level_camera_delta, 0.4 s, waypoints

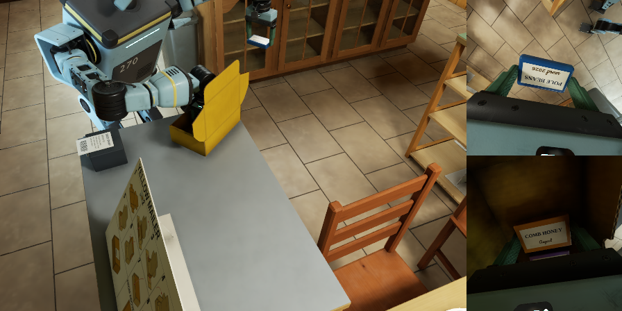R -109 925 1043, -1 100 0, -85 -1 53, 84. L 99 746 1351, 0 100 0, -84 0 54, 90. Base. Camera 946, -1 72 69, 100 1 0

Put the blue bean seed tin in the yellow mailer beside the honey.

R500499500500500500515 L480506471500500500496 B500500500
